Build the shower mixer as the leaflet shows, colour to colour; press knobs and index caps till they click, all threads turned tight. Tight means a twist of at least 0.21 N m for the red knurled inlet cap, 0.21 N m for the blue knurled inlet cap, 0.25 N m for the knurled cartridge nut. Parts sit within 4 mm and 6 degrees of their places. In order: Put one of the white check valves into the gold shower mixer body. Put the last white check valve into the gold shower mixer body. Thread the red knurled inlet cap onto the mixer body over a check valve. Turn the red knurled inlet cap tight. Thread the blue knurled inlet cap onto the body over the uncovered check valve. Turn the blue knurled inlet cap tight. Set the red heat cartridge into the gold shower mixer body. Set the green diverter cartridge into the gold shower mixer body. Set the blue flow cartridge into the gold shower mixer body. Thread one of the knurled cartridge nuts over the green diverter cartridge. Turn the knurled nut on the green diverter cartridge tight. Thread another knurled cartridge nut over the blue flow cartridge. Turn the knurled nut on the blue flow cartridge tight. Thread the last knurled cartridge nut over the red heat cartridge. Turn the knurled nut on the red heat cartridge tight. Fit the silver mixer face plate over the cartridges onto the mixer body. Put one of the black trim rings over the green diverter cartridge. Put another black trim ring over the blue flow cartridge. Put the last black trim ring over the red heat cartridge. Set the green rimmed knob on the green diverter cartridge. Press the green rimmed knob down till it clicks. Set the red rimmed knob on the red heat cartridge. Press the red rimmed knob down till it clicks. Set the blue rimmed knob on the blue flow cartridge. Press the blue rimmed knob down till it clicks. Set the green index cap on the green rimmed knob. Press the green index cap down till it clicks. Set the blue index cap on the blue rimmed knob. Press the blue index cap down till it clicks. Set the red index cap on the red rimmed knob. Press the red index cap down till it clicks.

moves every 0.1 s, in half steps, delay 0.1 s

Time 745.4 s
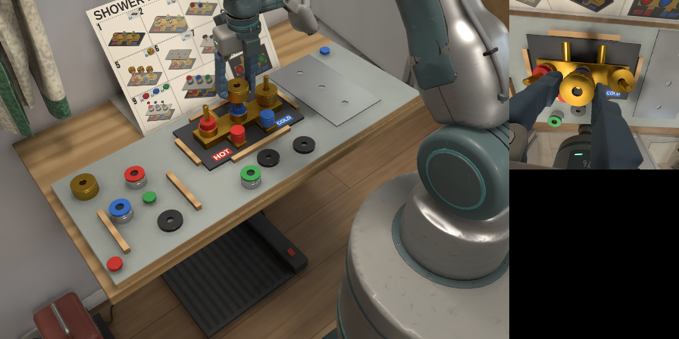C547 R489663463501600500590499543051e529531409

hold
hold
R501498499
hold
R500500497
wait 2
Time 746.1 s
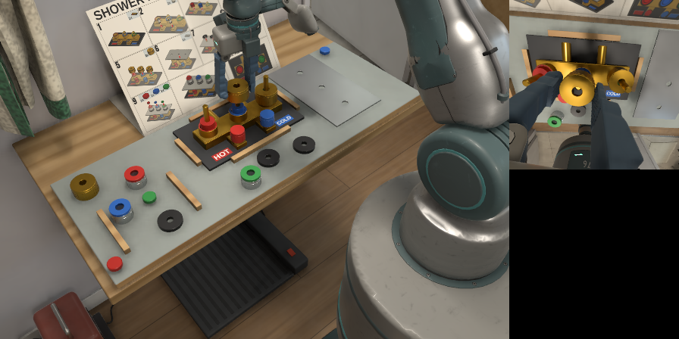C547 R489663463501600500590499543051e529532409

hold
R501496499499500501500
hold
hold
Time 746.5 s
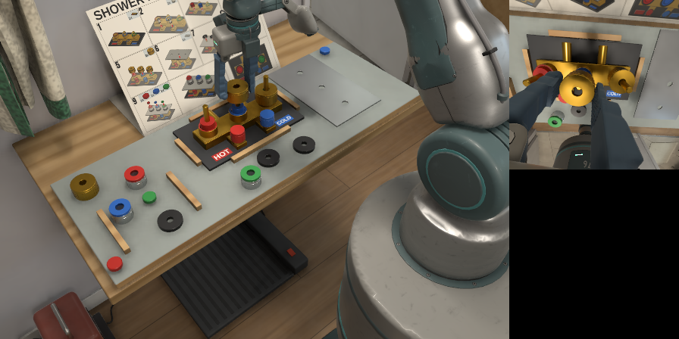C547 R489663463501600499590499543051e529532409

hold
R500502500
R499510501
R497514500
R500516497
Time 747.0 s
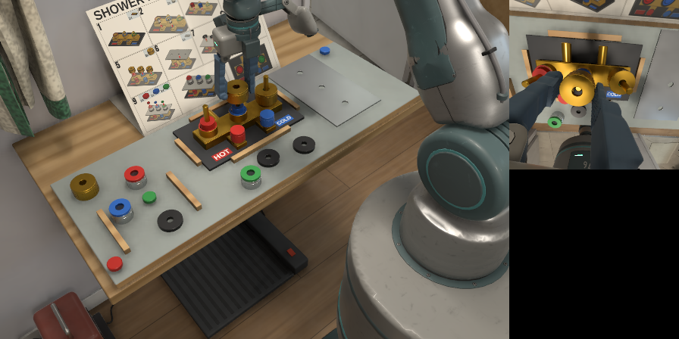C547 R488664463501600499590499543051e528532410

R501520499
R501526499
R501528499
R501524496500506500500
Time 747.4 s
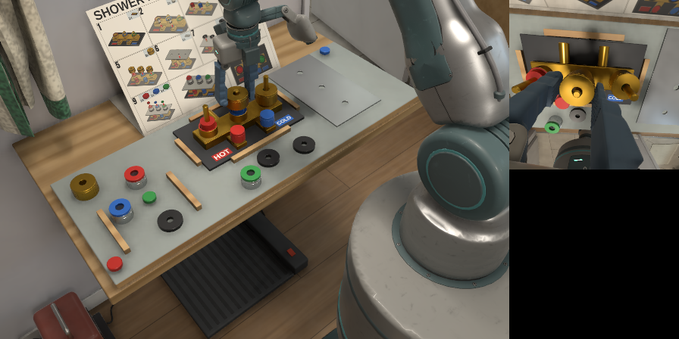C547 R488669464501600499590499543051e527535412

R503516492500532500500
R505510485500564500500
R503508477500594500500
R499512470500614500500
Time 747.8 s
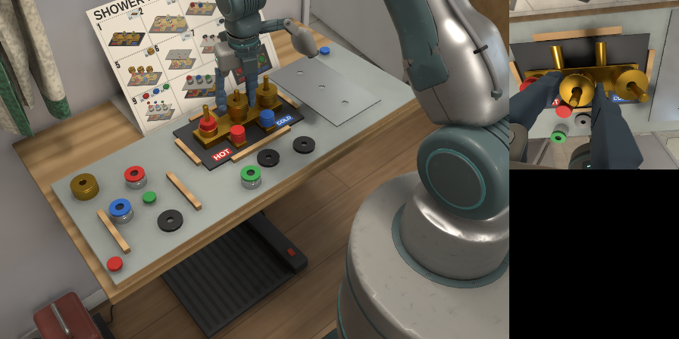C547 R489673462501600499597499522051e526536413

R494512467500624500500
R491512467497626500500
R486512471497626500500
R482512478497626500500
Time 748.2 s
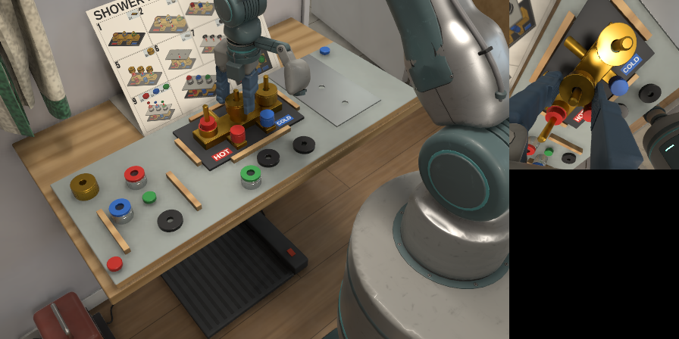C547 R487673457501600500575500434051e524535410

R475512485499626501500
R470512490499622501500
R473512492497608503500
R479512495497588503500
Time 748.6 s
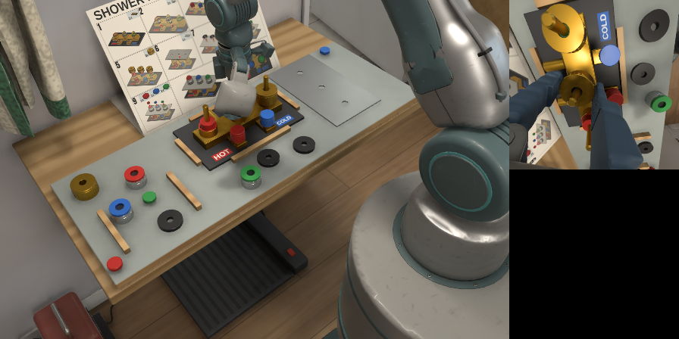C547 R483673455501600500507500400051e522535409

R487512496499552501500
hold
R499510496499502501500
hold
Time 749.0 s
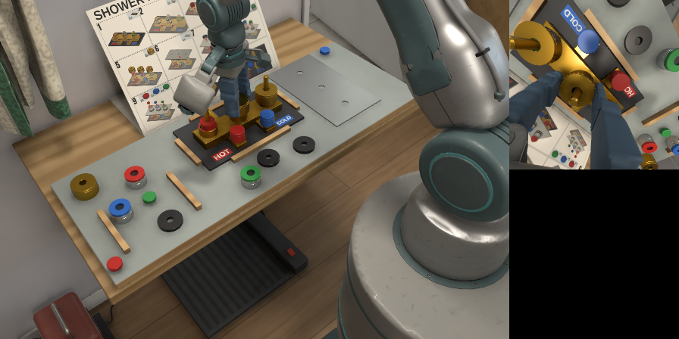C547 R481673455501600500466500406051e521536409

R499510496499504501500
R492510497499530501500
R486510500499564501500
R486508508499594501500
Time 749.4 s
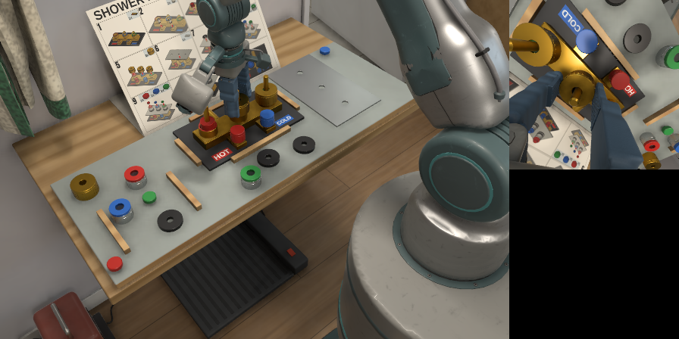C547 R480674455500600499454500411051e520537410

R487500515501612501500
R490500521501622501500
R492498527501624501500
R497498528501624501500
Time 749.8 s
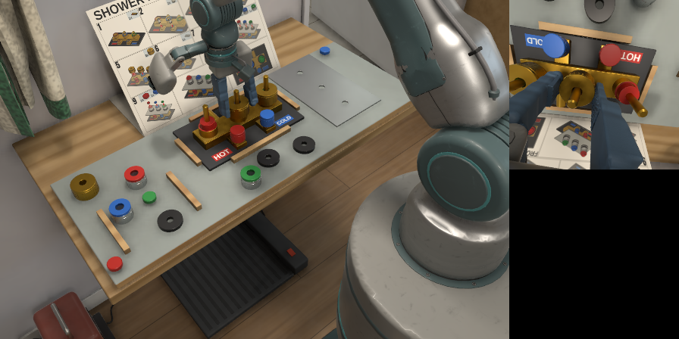C547 R476675459501600499404500471051e519540412

R501498527501620501500
R505498523503606500500
R507498516503586500500
R506498509503550500500
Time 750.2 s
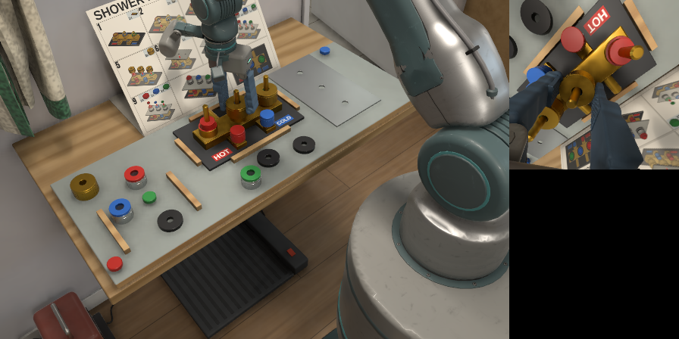C547 R477675463500600499409501541051e519541414

R503498503503520500500
hold
hold
R504498501501526501500
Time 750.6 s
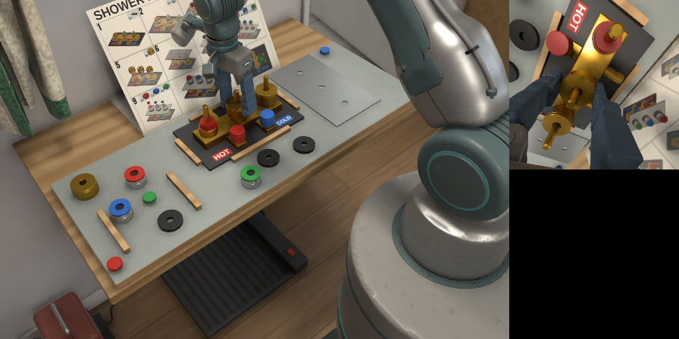C547 R477675465501600500421501561051e520541414

R510498507501558501500
R515498510501586501500
R520498509501600501500
R524498505501608499500
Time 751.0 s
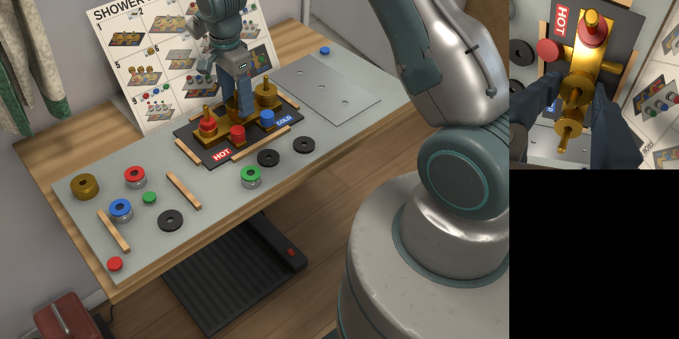C547 R479675466501600500446501584051e520541415

R524498502501610499500
R524498496501610499500
R523498492501608499500
R519498490501594499500
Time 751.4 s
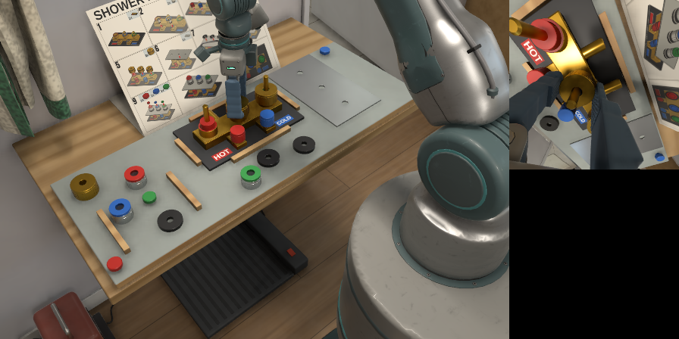C547 R484675467500600499530500596051e523540416

R514498489501576499500
R507498493501544499500
hold
R501498499501502499500
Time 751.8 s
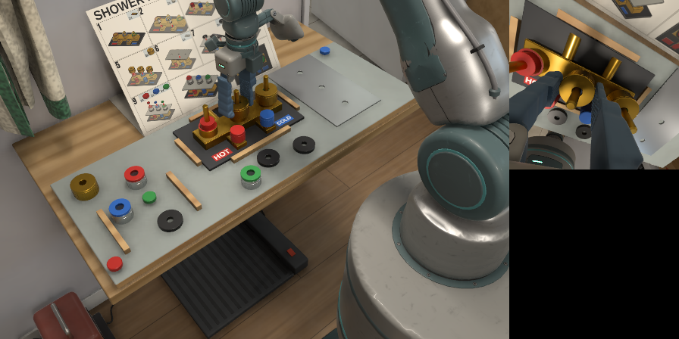C547 R487675465501600499568500573051e524539415

hold
R500498500500500497510
R501498501500492497504
R499498504501480499500
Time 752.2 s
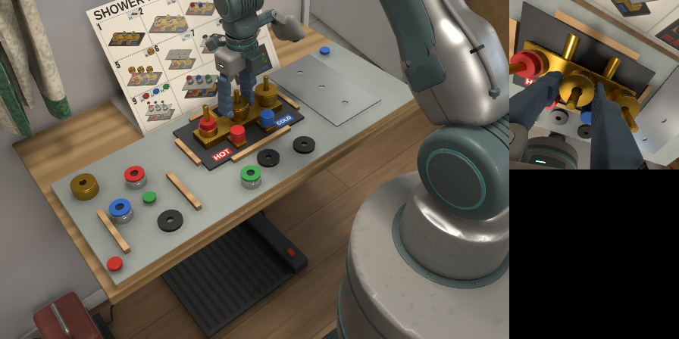C547 R487675465501600499567500574052e524539415

R490498510501442499500
R481498510500404500500
R474498508500382500500
R473496501500378500500
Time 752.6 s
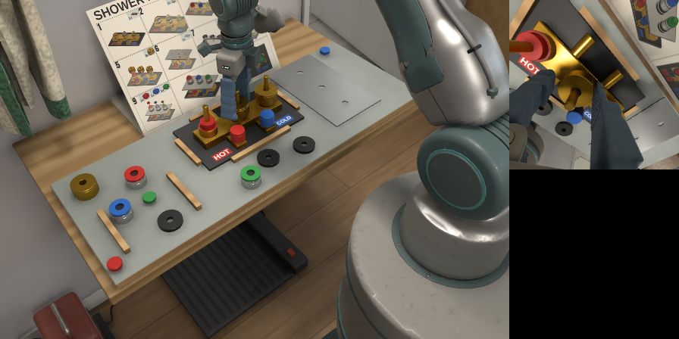C547 R484675467501600499527500596061e523540416

R473496495500378500500
R473496490501380501500
R476498484500380503500
R479498478499378501500
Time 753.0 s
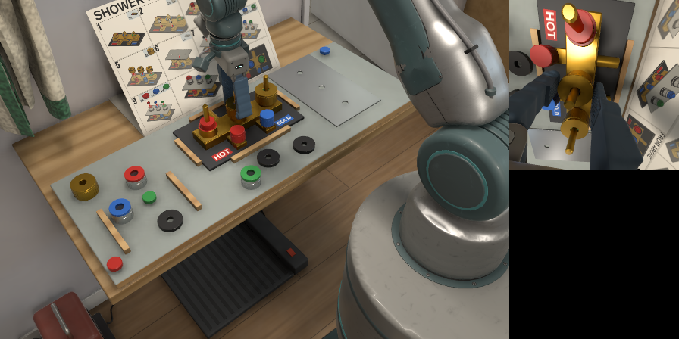C547 R478675466501600500445500583055e520542415

R486498474500378500500
R491498473500380500500
R496496470499380501500
R502496470499380501500
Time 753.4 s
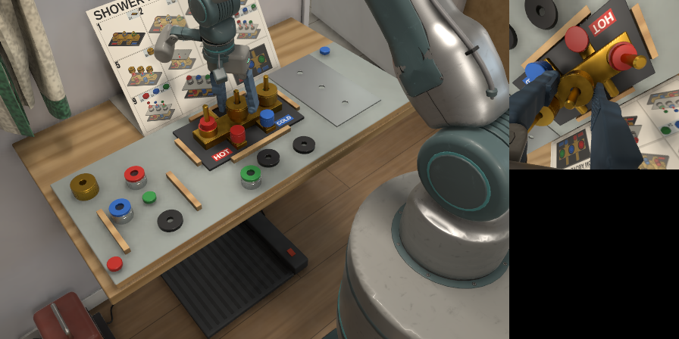C547 R476675461501600500401501512055e519541413

R509498472499380501500
R513498473500380500500
R519498476500378500500
R524498479499378499500
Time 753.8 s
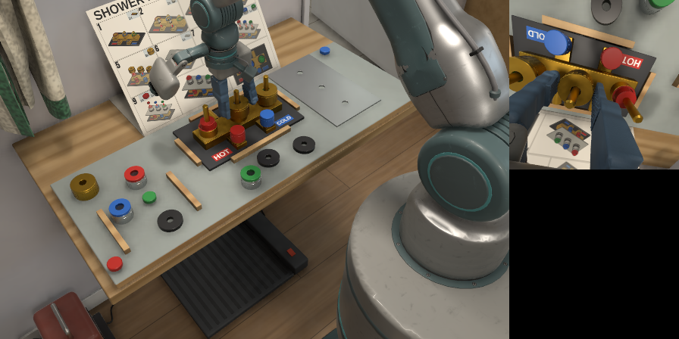C547 R478675455500600500434500425055e520538410

R529498486499380499500
R530498493499380499500
R530496499500380500500
R531498503499378499500
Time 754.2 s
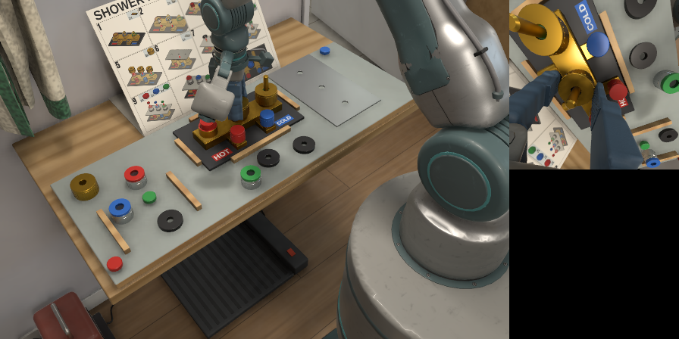C547 R483675454500600499502499400055e521536409

R528498509499378499500
R527498516499378499500
R521498519500380500500
R517498523500380500500
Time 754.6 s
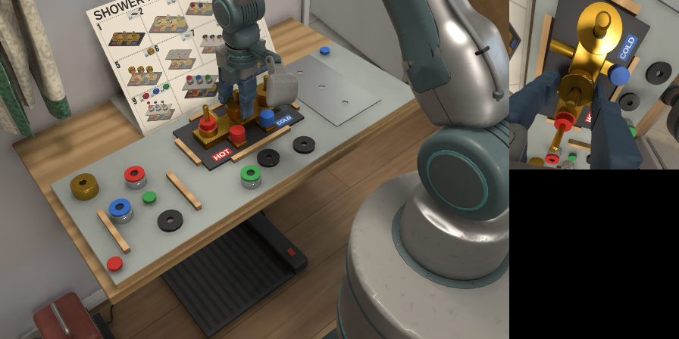C547 R488675456501600498577498436055e524535411

R509498527501380499500
R505496528501382499500
R500498523500394500500
R495498518500416500485
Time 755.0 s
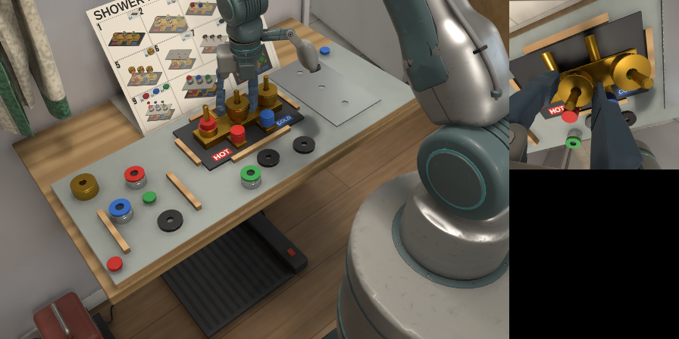C547 R489675462501600499599499515055e525537413

R496498510501452501500
R499496501503482500500
hold
hold
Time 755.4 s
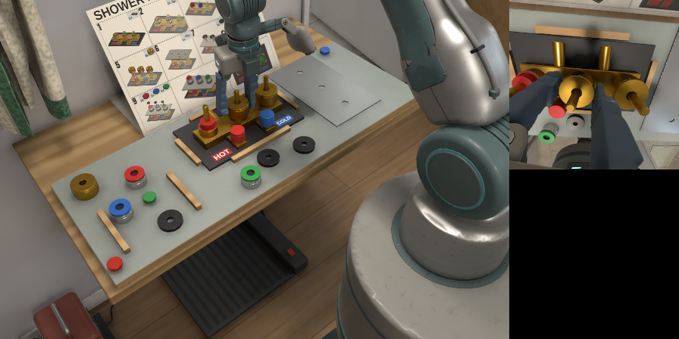C547 R488675464501600499590499544051e525538415

hold
R504496496500506500500
R504496490500532500500
R506496483500564500500
R503498475500596500500
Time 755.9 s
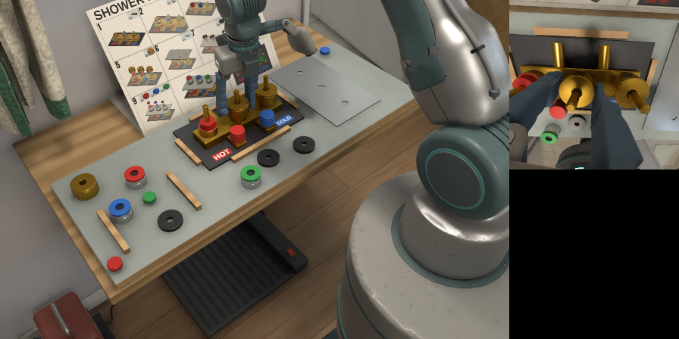C547 R488675463501600499593499536051e525538414

R499498470500616500500
R493498470499624501500
R488498470499626501500
R482498476499626501500
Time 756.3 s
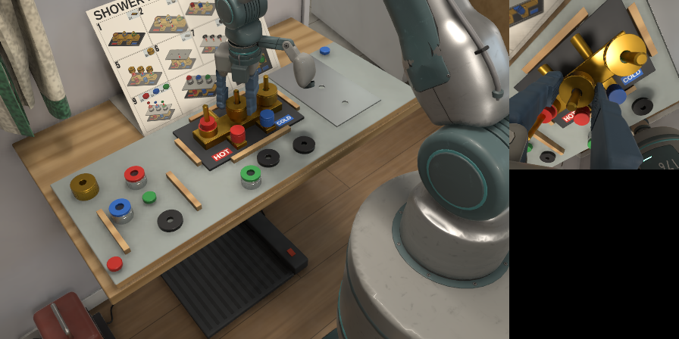C547 R488675458501600500588499452051e524536411

R476498478499626501500
R472498485500624503500
R470498492500624503500
R470498498501626504500
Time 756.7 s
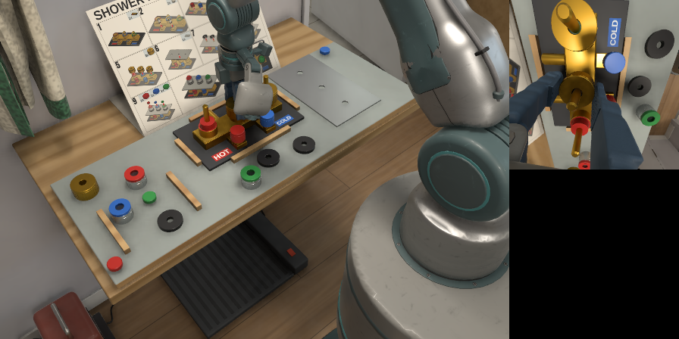C547 R485675455502600499529499404051e522536410

R470498504501626504500
R472498511503626503500
R476498518503624503500
R480498522504626501500
